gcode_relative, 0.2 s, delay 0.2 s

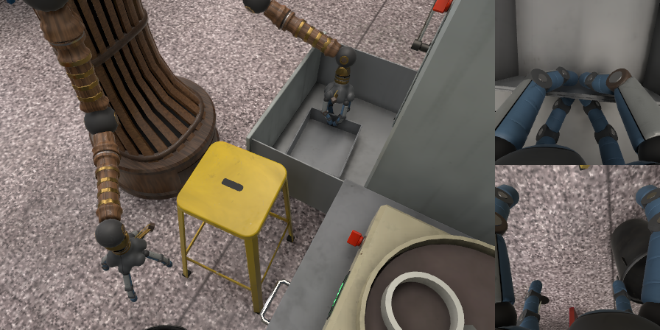R 446 -591 372, 2 0 -100, 56 -83 1, 195, tips 0 -110 179, 109 0 179, 0 109 179, -109 0 179. L 757 351 369, 15 -33 -93, -62 -77 17, 10, tips 0 17 179, 16 4 179, 0 -13 178, -13 -2 179. Camera 1010 -734 1670, -29 45 -84, 85 53 -2

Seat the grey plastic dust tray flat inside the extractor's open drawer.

T2 G91 G1 X-0.4 Y0.4 Z4.6 A0.0 B0.0 C0.0 S37.0
T2 M100 (thumb) 0.0 13.3 0.3
T2 M100 (index) 15.9 -3.1 0.2
T2 M100 (middle) 0.1 -14.1 1.2
T2 M100 (ring) -15.1 1.0 0.3
